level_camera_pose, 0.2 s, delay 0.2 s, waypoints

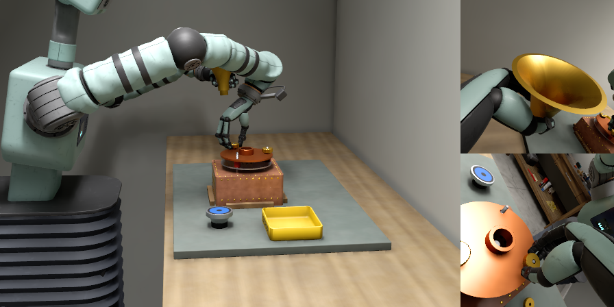R 7 381 1592, 0 100 1, -86 0 -50, 19, tips 13 24 104, 20 55 105, 5 56 104. L -22 285 1971, 9 31 -95, -100 0 -9, 28, tips 12 -18 105, 19 -58 105, 5 -60 105. Base. Camera 1363, 0 25 97, 100 1 0
R502595648500600501414500450019t500500500i500500500m500500500 L494571743509531405400500491028t500500500i500500500m500500500 B500500500

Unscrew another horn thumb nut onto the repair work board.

R501595648500600500490500400004t501519493i499490497m500494498 L494571743509531405400500491014t502487497i499508498m501506498
